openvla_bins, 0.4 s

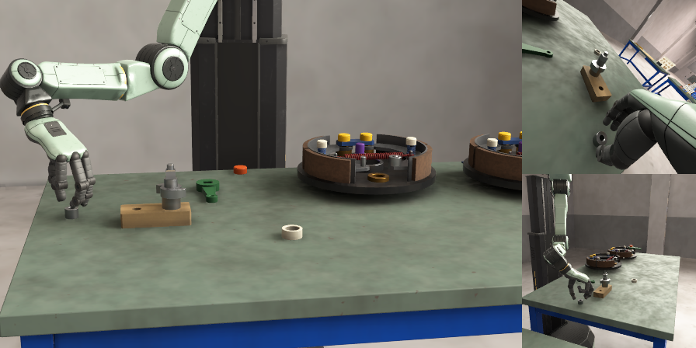R -393 45 1695, -1 97 26, 74 18 -65, 41, tips 20 26 149, 31 86 150, 8 86 150, -13 48 79. Base. Camera 1349, 0 -97 -26

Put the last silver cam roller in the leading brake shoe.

129 143 131 128 128 128 92 128 128 128 128 128 128 128 128 128 128 128 128 128 128 128
